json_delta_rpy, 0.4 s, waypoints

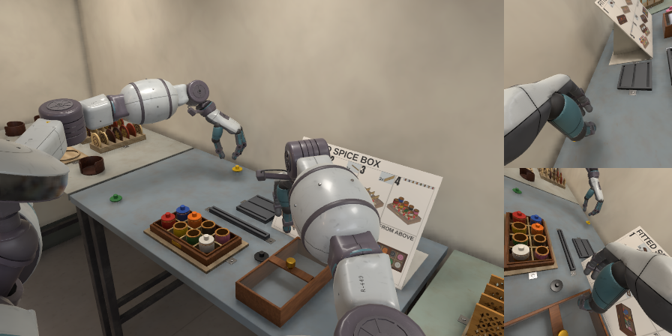R 773 110 944, 0 0 -100, 45 89 1, 52, tips 21 22 154, 34 94 155, 9 94 155. L 865 602 921, -1 -1 -100, -85 52 0, 25, tips 21 -35 153, 30 -80 154, 6 -81 154. Base. Camera 238 -608 1511, 47 77 -43, 86 -51 1

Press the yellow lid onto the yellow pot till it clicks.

{"right": {"position": {"x": -0.5, "y": 0.3, "z": -0.4}, "rotation": {"roll": 0.1, "pitch": 0.1, "yaw": 0.0}, "thumb": {"thumb_x": 0.1, "thumb_y": 0.0, "thumb_z": 0.0}, "index": {"index_x": 0.0, "index_y": -0.2, "index_z": 0.0}, "middle": {"middle_x": 0.0, "middle_y": -0.3, "middle_z": 0.0}}, "left": {"position": {"x": 62.0, "y": 60.2, "z": -25.3}, "rotation": {"roll": 0.7, "pitch": -0.3, "yaw": 0.7}, "thumb": {"thumb_x": 0.0, "thumb_y": -0.1, "thumb_z": 0.0}, "index": {"index_x": -0.3, "index_y": -0.2, "index_z": 0.3}, "middle": {"middle_x": 0.0, "middle_y": -0.4, "middle_z": -0.1}}, "base": {"forward": 0.2, "left": 0.0, "turn_left": 0.0}}
